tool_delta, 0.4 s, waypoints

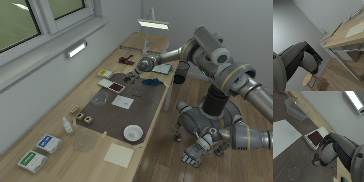R -60 796 991, -3 100 2, -95 -3 31, 16, tips 14 20 90, 14 59 91, 5 36 62, -8 34 55, -18 33 50. L 219 778 363, -43 85 -31, 71 53 46, 0, tips 18 -37 67, 15 -40 104, 5 -36 62, -8 -33 56, -19 -32 50. Camera 874, 0 66 75, 100 0 0

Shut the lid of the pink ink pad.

R481658503490500517500t500499500i500500500m500500500r500500500l500500500 L500500500t500499500i499499501m500500500r500500500
